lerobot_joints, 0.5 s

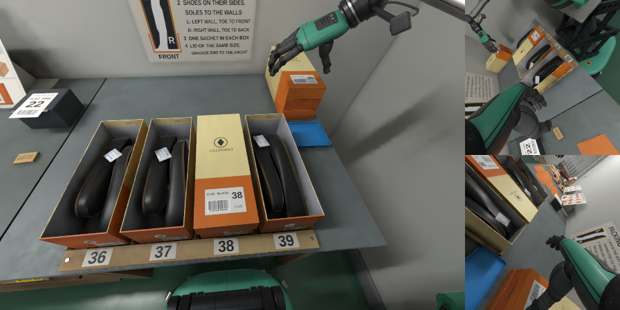R joints 110 51 -89 75 123 -73 -72, 615 -224 171, 23 0 -97, 2 100 0, 96, tips 14 -27 114, 21 121 115, 4 121 116, -13 121 112, -28 117 93. L joints 68 99 -28 99 121 -105 -76, 368 467 262, 12 28 -95, -8 96 27, 30, tips 15 -24 124, 21 -69 125, 4 -69 125, -12 -70 121, -28 -72 109. Torso joints 175. Base. Head -5 41. Camera 174 -7 409, 60 -6 -80, -8 -100 2
{"right_j1.pos": 110.3, "right_j2.pos": 51.3, "right_j3.pos": -88.7, "right_j4.pos": 74.6, "right_j5.pos": 122.5, "right_j6.pos": -72.7, "right_j7.pos": -72.3, "right_grip.pos": 100, "right_thumb_x.pos": 13.8, "right_thumb_y.pos": -26.9, "right_thumb_z.pos": 114.0, "right_index_x.pos": 21.4, "right_index_y.pos": 120.5, "right_index_z.pos": 114.6, "right_middle_x.pos": 3.9, "right_middle_y.pos": 121.0, "right_middle_z.pos": 116.1, "right_ring_x.pos": -12.9, "right_ring_y.pos": 121.5, "right_ring_z.pos": 112.5, "right_little_x.pos": -28.1, "right_little_y.pos": 116.6, "right_little_z.pos": 92.7, "left_j1.pos": 67.7, "left_j2.pos": 99.3, "left_j3.pos": -27.5, "left_j4.pos": 99.2, "left_j5.pos": 121.1, "left_j6.pos": -104.6, "left_j7.pos": -76.1, "left_grip.pos": 31, "left_thumb_x.pos": 14.8, "left_thumb_y.pos": -24.4, "left_thumb_z.pos": 124.4, "left_index_x.pos": 21.2, "left_index_y.pos": -69.1, "left_index_z.pos": 125.5, "left_middle_x.pos": 4.4, "left_middle_y.pos": -69.2, "left_middle_z.pos": 125.2, "left_ring_x.pos": -12.3, "left_ring_y.pos": -70.0, "left_ring_z.pos": 121.4, "left_little_x.pos": -27.9, "left_little_y.pos": -72.1, "left_little_z.pos": 109.1, "t1.pos": 174.5, "forward.pos": 0.0, "left.pos": 0.0, "turn_left.pos": 0.0, "pan.pos": -4.6, "tilt.pos": 40.7}

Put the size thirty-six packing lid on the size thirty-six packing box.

{"right_j1.pos": 108.2, "right_j2.pos": 38.5, "right_j3.pos": -86.0, "right_j4.pos": 43.4, "right_j5.pos": 123.3, "right_j6.pos": -82.4, "right_j7.pos": -87.1, "right_grip.pos": 100, "right_thumb_x.pos": 14.1, "right_thumb_y.pos": -26.9, "right_thumb_z.pos": 113.9, "right_index_x.pos": 21.4, "right_index_y.pos": 121.3, "right_index_z.pos": 114.9, "right_middle_x.pos": 4.2, "right_middle_y.pos": 120.5, "right_middle_z.pos": 116.2, "right_ring_x.pos": -12.5, "right_ring_y.pos": 120.7, "right_ring_z.pos": 112.5, "right_little_x.pos": -28.7, "right_little_y.pos": 118.7, "right_little_z.pos": 90.5, "left_j1.pos": 67.7, "left_j2.pos": 99.3, "left_j3.pos": -27.5, "left_j4.pos": 99.2, "left_j5.pos": 121.2, "left_j6.pos": -104.6, "left_j7.pos": -76.1, "left_grip.pos": 32, "left_thumb_x.pos": 15.0, "left_thumb_y.pos": -23.7, "left_thumb_z.pos": 124.2, "left_index_x.pos": 20.8, "left_index_y.pos": -69.3, "left_index_z.pos": 125.3, "left_middle_x.pos": 4.4, "left_middle_y.pos": -68.6, "left_middle_z.pos": 125.2, "left_ring_x.pos": -12.3, "left_ring_y.pos": -70.0, "left_ring_z.pos": 121.4, "left_little_x.pos": -27.9, "left_little_y.pos": -72.3, "left_little_z.pos": 109.1, "t1.pos": 174.5, "forward.pos": -0.1, "left.pos": 0.0, "turn_left.pos": 0.0, "pan.pos": -4.5, "tilt.pos": 40.7}
